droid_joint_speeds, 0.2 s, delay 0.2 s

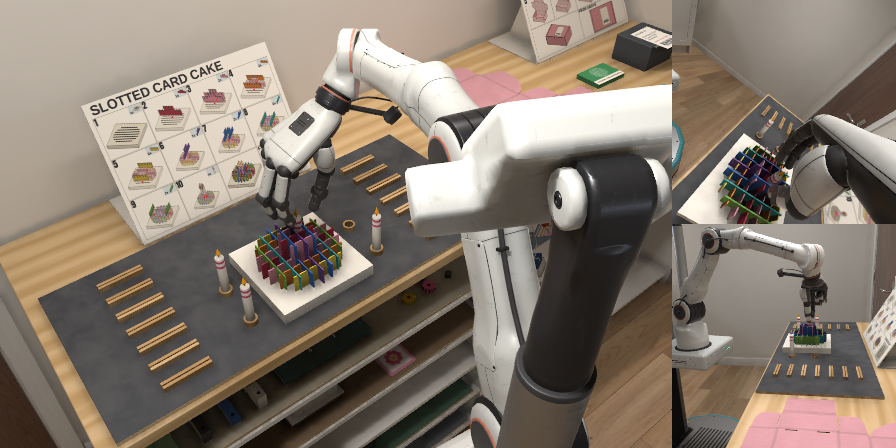R joints 11 27 78 5 108 -148, 622 39 150, 2 8 -100, -12 99 7, 38, tips 22 37 176, 34 95 178, 9 97 178, -14 59 87, -31 56 79. Torso joints 440. Base. Camera -227 401 914, 67 -34 -66, -49 -87 -4

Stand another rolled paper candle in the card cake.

[0.35, -0.12, 0.06, -0.15, 0.21, -0.16, 0.71, 0.000, 0.000, 0.000, 0.000, 0.000, 0.000, 0.000, 0.000, 0.000, 0.000, -0.001, 0.008, 0.002, -0.001, 0.005, 0.000, 0.000, 0.000, 0.00]
